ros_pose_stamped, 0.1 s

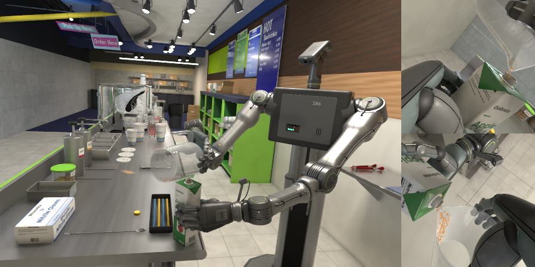R 823 -218 314, 99 5 -11, -7 98 -21, 114, tips 19 -5 148, 26 133 142, 6 125 150, -14 123 145, -33 122 123. L 794 -208 138, -15 -96 -24, -99 16 0, 61, tips 18 -17 148, 25 -95 149, 5 -96 149, -15 -96 145, -33 -106 130. Camera 1430 272 559, -80 -56 -19, -58 81 6
right_pose: {position: {x: 0.8227, y: -0.2183, z: 0.3142}, orientation: {x: -0.096, y: 0.738, z: -0.056, w: 0.666}}
right_gripper: {position: 0.1142}
right_thumb: {thumb_x: 0.0189, thumb_y: -0.0045, thumb_z: 0.1476}
right_index: {index_x: 0.0260, index_y: 0.1333, index_z: 0.1419}
right_middle: {middle_x: 0.0055, middle_y: 0.1252, middle_z: 0.1496}
right_ring: {ring_x: -0.0145, ring_y: 0.1230, ring_z: 0.1446}
right_little: {little_x: -0.0330, little_y: 0.1216, little_z: 0.1230}
left_pose: {position: {x: 0.7937, y: -0.2084, z: 0.1383}, orientation: {x: 0.511, y: -0.601, z: 0.400, w: 0.467}}
left_gripper: {position: 0.0610}
left_thumb: {thumb_x: 0.0178, thumb_y: -0.0166, thumb_z: 0.1479}
left_index: {index_x: 0.0248, index_y: -0.0952, index_z: 0.1489}
left_middle: {middle_x: 0.0046, middle_y: -0.0957, middle_z: 0.1493}
left_ring: {ring_x: -0.0149, ring_y: -0.0960, ring_z: 0.1447}
left_little: {little_x: -0.0331, little_y: -0.1055, little_z: 0.1302}

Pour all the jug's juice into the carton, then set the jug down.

right_pose: {position: {x: 0.8215, y: -0.2182, z: 0.3152}, orientation: {x: -0.094, y: 0.729, z: -0.056, w: 0.676}}
right_gripper: {position: 0.1011}
right_thumb: {thumb_x: 0.0162, thumb_y: 0.0135, thumb_z: 0.1486}
right_index: {index_x: 0.0259, index_y: 0.1091, index_z: 0.1489}
right_middle: {middle_x: 0.0044, middle_y: 0.1052, middle_z: 0.1506}
right_ring: {ring_x: -0.0144, ring_y: 0.1232, ring_z: 0.1446}
right_little: {little_x: -0.0329, little_y: 0.1221, little_z: 0.1234}
left_pose: {position: {x: 0.7940, y: -0.2083, z: 0.1381}, orientation: {x: 0.512, y: -0.600, z: 0.399, w: 0.468}}
left_gripper: {position: 0.0461}
left_thumb: {thumb_x: 0.0206, thumb_y: -0.0534, thumb_z: 0.1399}
left_index: {index_x: 0.0244, index_y: -0.0751, index_z: 0.1459}
left_middle: {middle_x: 0.0048, middle_y: -0.0838, middle_z: 0.1471}
left_ring: {ring_x: -0.0148, ring_y: -0.0917, ring_z: 0.1444}
left_little: {little_x: -0.0327, little_y: -0.1065, little_z: 0.1297}
